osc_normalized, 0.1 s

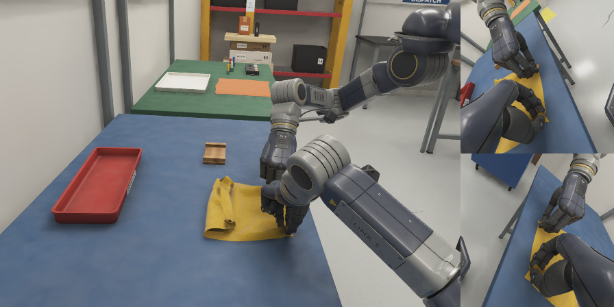R 378 -63 862, 0 4 -100, 16 99 4, 0, tips 16 43 120, 23 57 123, 6 59 122, -10 40 59, -21 40 53. L 381 74 862, 0 -5 -100, -19 98 -5, 1, tips 17 -43 120, 23 -59 123, 6 -58 123, -10 -41 59, -21 -40 54. Base. Camera 490 661 1279, 2 -91 -41, -100 -4 5

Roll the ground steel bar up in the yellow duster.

[0.002, 0.006, 0.000, 0.000, 0.000, 0.000, 1.00, -0.001, 0.010, -0.001, 0.001, -0.006, -0.001, 0.001, -0.008, 0.003, 0.001, 0.005, -0.009, 0.000, 0.000, 0.000, 0.007, -0.005, 0.000, 0.000, 0.000, 0.000, 1.00, -0.001, -0.015, -0.008, 0.000, 0.008, -0.001, 0.000, 0.008, -0.006, 0.000, -0.001, -0.010, -0.001, -0.002, -0.008, 0.000, 0.000, 0.000]
